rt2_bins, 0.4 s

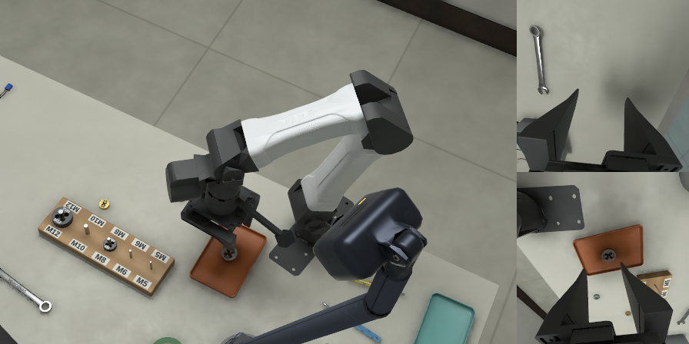R 140 -169 81, 5 1 -100, -14 99 0, 55. L 398 291 111, 1 -5 -100, -4 100 -5, 75. Camera -219 395 1407, 27 -45 -85, -80 -60 6

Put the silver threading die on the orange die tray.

0 122 118 141 126 130 128 68 128 128 128 128 128 128 0
